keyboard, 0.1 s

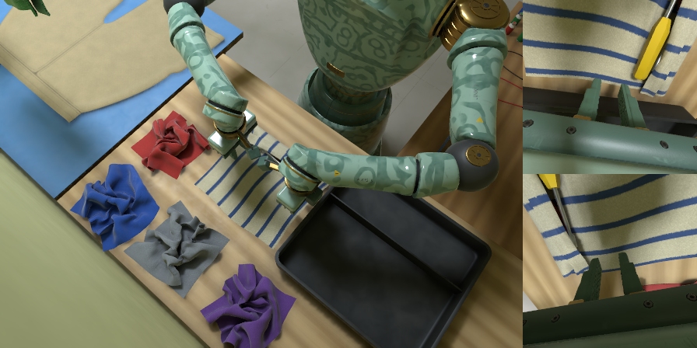R -45 882 462, 8 99 7, -65 10 -75, 26. L 102 882 332, 8 99 7, 65 -10 75, 25. Base. Camera 933, 1 91 41, 100 -1 0

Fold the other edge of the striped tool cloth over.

R> a1 r1 s1 L> a1 s1
